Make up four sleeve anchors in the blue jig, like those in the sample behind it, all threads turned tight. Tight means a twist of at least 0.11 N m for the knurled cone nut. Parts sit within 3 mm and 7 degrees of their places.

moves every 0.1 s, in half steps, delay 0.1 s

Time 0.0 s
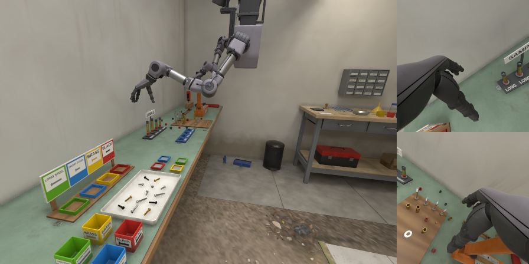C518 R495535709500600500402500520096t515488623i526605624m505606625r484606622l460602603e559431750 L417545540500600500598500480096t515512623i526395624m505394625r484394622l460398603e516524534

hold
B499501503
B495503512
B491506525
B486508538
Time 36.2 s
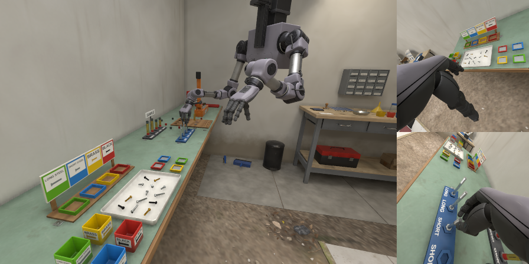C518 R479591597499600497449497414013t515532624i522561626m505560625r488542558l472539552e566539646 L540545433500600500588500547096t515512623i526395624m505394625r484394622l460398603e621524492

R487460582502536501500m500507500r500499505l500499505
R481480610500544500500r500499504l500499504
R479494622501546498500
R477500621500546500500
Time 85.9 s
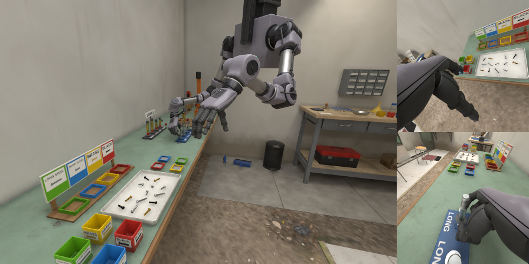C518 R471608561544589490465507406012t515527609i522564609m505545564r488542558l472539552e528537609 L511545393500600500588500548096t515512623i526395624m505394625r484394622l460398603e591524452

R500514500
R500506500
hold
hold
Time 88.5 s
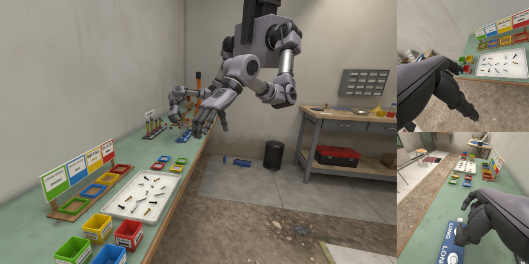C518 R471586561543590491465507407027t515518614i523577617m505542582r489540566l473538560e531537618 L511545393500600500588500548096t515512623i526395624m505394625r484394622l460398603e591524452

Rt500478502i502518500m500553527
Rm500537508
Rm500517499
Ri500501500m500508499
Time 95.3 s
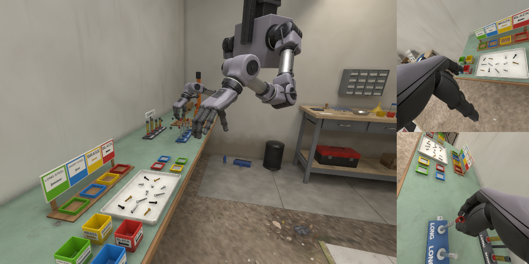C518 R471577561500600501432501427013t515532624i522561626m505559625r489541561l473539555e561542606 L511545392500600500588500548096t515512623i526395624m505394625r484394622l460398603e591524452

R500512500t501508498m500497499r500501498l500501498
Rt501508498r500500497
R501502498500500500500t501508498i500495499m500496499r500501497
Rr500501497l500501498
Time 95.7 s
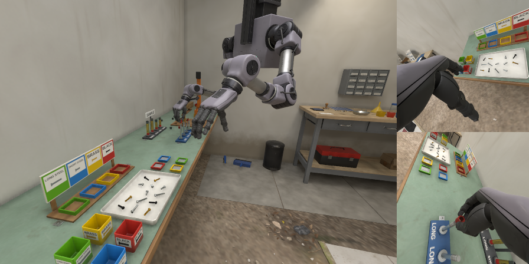C518 R471580560500600500433500425012t515533624i522561625m505559625r488541559l472539554e561542607 L511545393500600500588500548096t515512623i526395624m505394625r484394622l460398603e591524452

Rt500507499m500497499
Rt500505499i500497499m500498499
R499508502497500501500t500504499m500499499r500500501l500499500
R501516503494500500500t500503499i500498499r500499502l500499502
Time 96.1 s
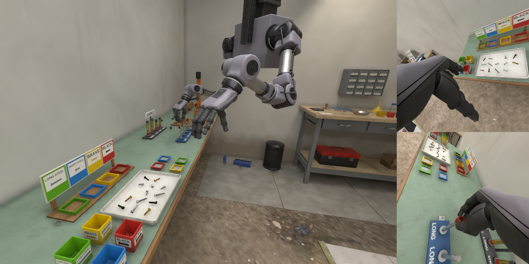C518 R471580560500600500433500425012t515533624i522561626m505559625r488542557l472540552e561542607 L511545393500600500588500548096t515512623i526395624m505394625r484394622l460398603e591524452

R503522503494500500500t500502499r500499503
R501524503m500499500r500499504l500499503
R500536500t500503499
R498548499t501507498i500497499m500498499
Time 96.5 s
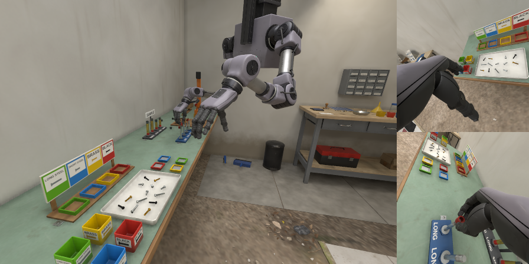C518 R471585561500600496433497425013t515532624i522561625m505559625r488541561l473539555e562541609 L511545393500600500588500548096t515512623i526395624m505394625r484394622l460398603e591524452

R500560500t501508498i500496499m500497499r500500499l500500499
R500568500r500500497l500501498
R500568500t501508498i500495499m500497499
R500564500r500501497l500501498
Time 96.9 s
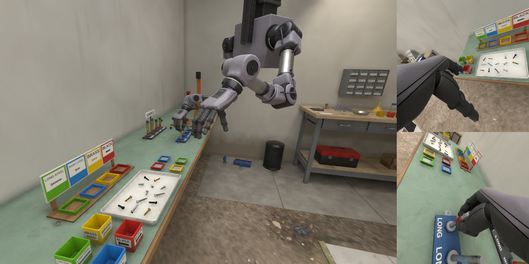C518 R471599561500600496433497425012t515533624i522561625m505559625r488541560l473539554e561542609 L511545393500600500588500548096t515512623i526395624m505394625r484394622l460398603e591524452

R500546500t500507499l500501498
R502528501t500506499i500496499
R500512500t500505499i500497499m500498499
R500504500t500503499i500498499r500500501l500499501
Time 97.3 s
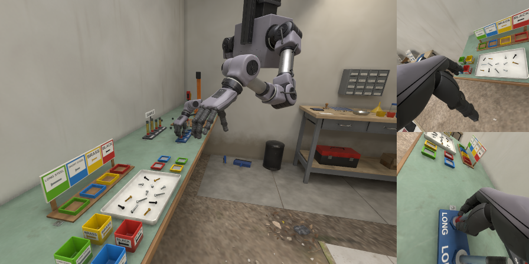C518 R471607561500600496433497425012t515533624i522561626m505559625r488542557l472540552e560542608 L511545393500600500588500548096t515512623i526395624m505394625r484394622l460398603e591524452

Rm500499499r500499502l500499502
Rt500502500r500499503l500499503
Rt500502500i500499500m500499500
Rt500501500m500499500r500500499l500500499
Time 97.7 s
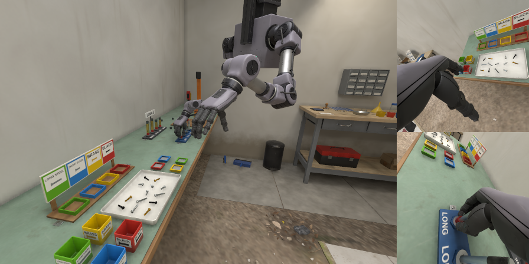C518 R471608561500600496433497425013t515531625i522561625m505559625r488541560l473539554e560542608 L511545393500600500588500548096t515512623i526395624m505394625r484394622l460398603e591524452

R500498500t500500499i500501500m500500501r500501498
R500496500m500501500
R500494500t500499500i500501500
R500484500i500501500m500502499
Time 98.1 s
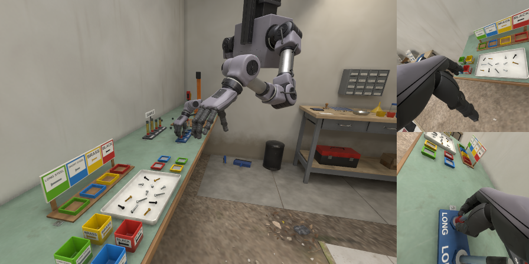C518 R471607561500600496433497425015t515531624i522562625m505560625r488542558l473539553e560542608 L511545393500600500588500548096t515512623i526395624m505394625r484394622l460398603e591524452

R500470500t500497500i500503500m500503500
R500448500t500494500i501507500m500508500r500499502l500500502
R500432500t500491500i501509500m500511500r500499505l500499504
R500424500r500499505l500499504
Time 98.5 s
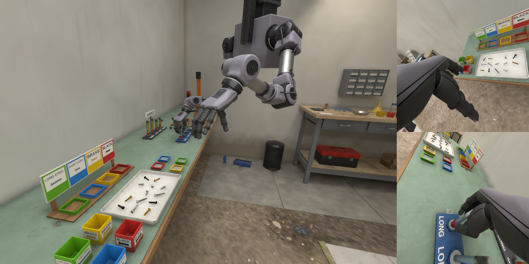C518 R471598561499600496433497426025t515526624i522567625m505565625r488541559l473539554e561542608 L511545393500600500588500548096t515512623i526395624m505394625r484394622l460398603e591524452

R499422502r500499505l500499504
R498422506500506500500t500499500
R496430518500512500500i500501500
R493464557501522498500r500500501l500500501
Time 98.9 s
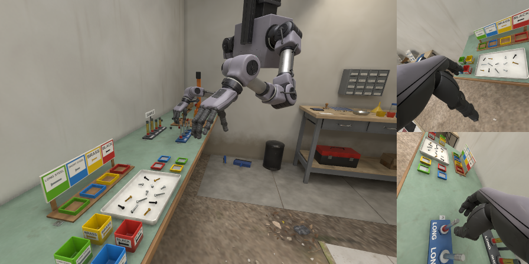C518 R471581561499600496431497428036t514521625i523572625m505572625r489540565l473538559e562541610 L511545393500600500588500548096t515512623i526395624m505394625r484394622l460398603e591524452

R488500597501530498500
R485526617500534500500
R484538621502536501500
R486542622503538499500
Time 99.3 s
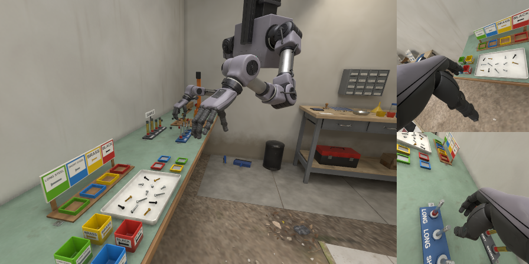C518 R469582582499600497417497445036t514521625i523573625m505572625r489540566l473538559e562537629 L511545393500600500588500548096t515512623i526395624m505394625r484394622l460398603e591524452

R486540622503538499500
R484540621502536501500
R484542619502536501500
R486542622503538499500
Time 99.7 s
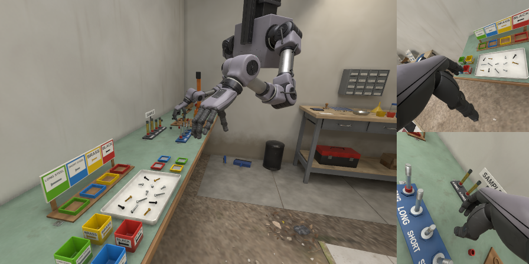C518 R465591608499600498405499469036t514521625i523573625m505572625r489540566l473538559e560526651 L511545393500600500588500548096t515512623i526395624m505394625r484394622l460398603e591524452

R486540616503536499500
R486548601502534501500
R490552577502528501500
R496548543502520501500
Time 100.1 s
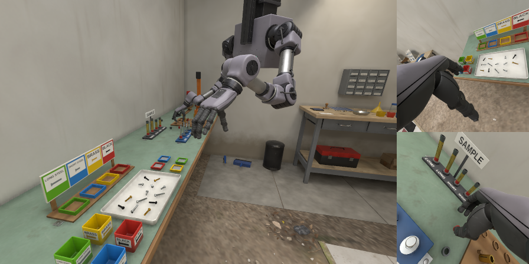C518 R462600632500600499400500494036t514521625i523573625m505572625r489540566l473538559e557519660 L511545393500600500588500548096t515512623i526395624m505394625r484394622l460398603e591524452

R499536516500514500500
R499524502500508500500
R500512500
hold
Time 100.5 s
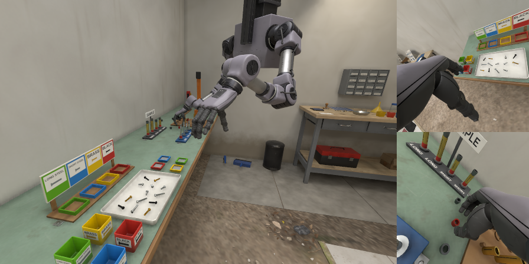C518 R462607635500600499400500503036t514521625i523573625m505572625r489540566l473538559e557522656 L511545393500600500588500548096t515512623i526395624m505394625r484394622l460398603e591524452

hold
hold
R500512500t501503500i500498500m500499500
R500524500t501506500i499495500m500496501
R499528497t500509500i499491500m500492501
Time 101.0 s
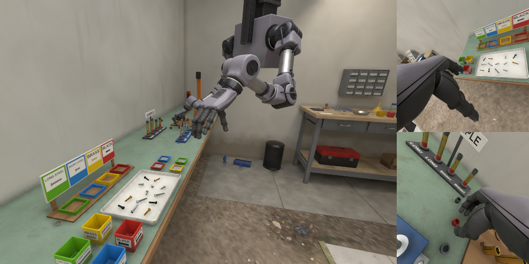C518 R462608636500600500400500503035t515522625i523572625m505572625r489540566l473538559e557523655 L511545393500600500588500548096t515512623i526395624m505394625r484394622l460398603e591524452

R499524497t500505500i499495500m500490500
R500514500t500505500i499494500m500494500
R500506500t500504500i500495500m500496500
Rt500503499i500498499m500498499
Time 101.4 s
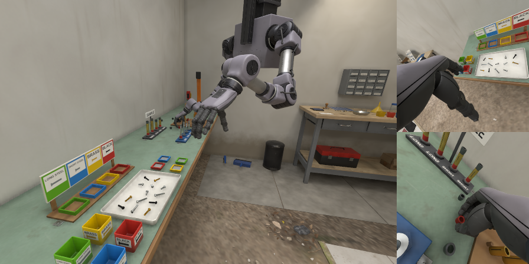C518 R462613635500600500400500503019t515529625i522564626m505562626r489540566l473538559e556526651 L511545393500600500588500548096t515512623i526395624m505394625r484394622l460398603e591524452

Rt501512496i499494498m500493497r500500498l500500498
Rm500493497r500500497
Rt501514496i499492498m500492497r500500497l500500497
Rt501516495i499491497m500491497r500500497
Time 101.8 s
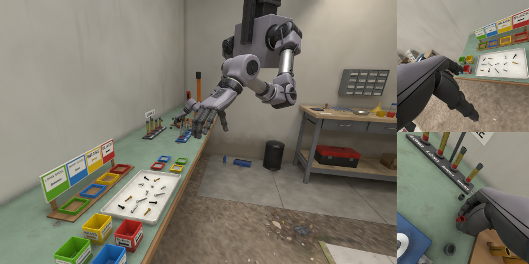C518 R462613635500600500400500503011t515534623i522561625m505560625r489540564l473538558e556526650 L511545393500600500588500548096t515512623i526395624m505394625r484394622l460398603e591524452

Rr500500497l500500498
R502500501t501514496i499492498m500492497r500500497l500500498
R502498501t501511496i500494498m500494497r500501497l500500498
Rt500509498i500495499m500495498r500501497l500501498
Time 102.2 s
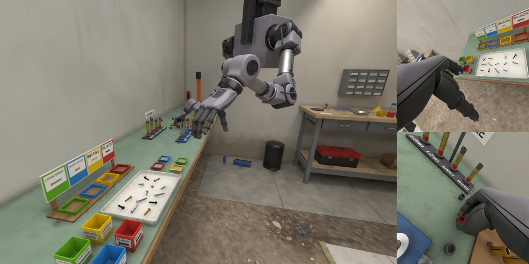C518 R462613635500600500400500503010t515534624i522560625m505559625r489540560l473538555e556526651 L511545393500600500588500548096t515512623i526395624m505394625r484394622l460398603e591524452

Rt500507498i500497499m500496498l500501498
Rt500505499m500497499r500501498l500501498
Rt500504499i500498499m500498499
R500494500t500502499i500499499r500501501l500501500
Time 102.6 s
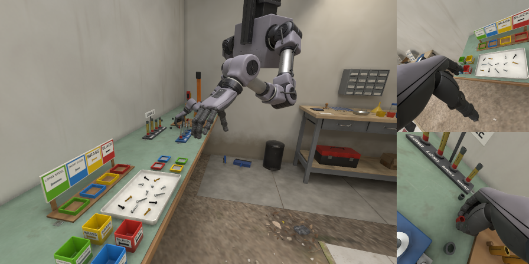C518 R462613636500600500400500503012t515533624i522560625m505559625r488541557l473539553e556526651 L511545393500600500588500548096t515512623i526395624m505394625r484394622l460398603e591524452

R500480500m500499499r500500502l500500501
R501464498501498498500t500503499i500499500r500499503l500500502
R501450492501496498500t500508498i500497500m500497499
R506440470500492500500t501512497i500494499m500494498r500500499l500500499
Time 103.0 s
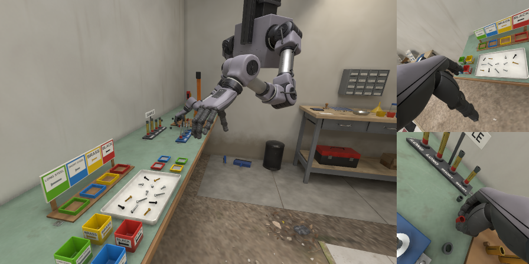C518 R462609635500600500400500502013t515532624i522561625m505560625r488542559l473539553e557524654 L511545393500600500588500548096t515512623i526395624m505394625r484394622l460398603e591524452

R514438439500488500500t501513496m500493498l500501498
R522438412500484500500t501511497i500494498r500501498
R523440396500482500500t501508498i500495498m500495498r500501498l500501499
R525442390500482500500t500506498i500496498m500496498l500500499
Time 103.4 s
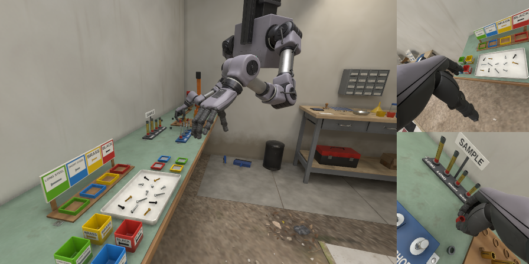C518 R465596624500600500400500494011t515534624i522560625m505559625r488542558l472540552e560521657 L511545393500600500588500548096t515512623i526395624m505394625r484394622l460398603e591524452

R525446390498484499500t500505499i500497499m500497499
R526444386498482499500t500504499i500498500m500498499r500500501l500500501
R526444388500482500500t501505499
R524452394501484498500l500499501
